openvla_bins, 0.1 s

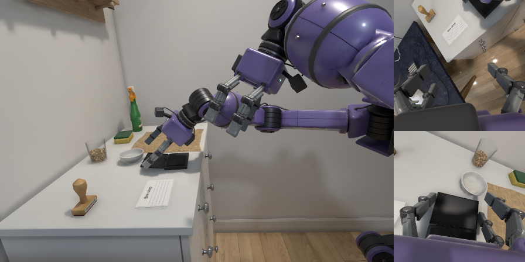R -152 78 761, -69 65 32, 4 -41 91, 108. L 76 -4 512, -45 87 22, 47 2 88, 128. Camera 318, -8 -95 -29

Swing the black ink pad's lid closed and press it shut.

131 125 127 129 123 147 191 128 128 128 128 128 128 255
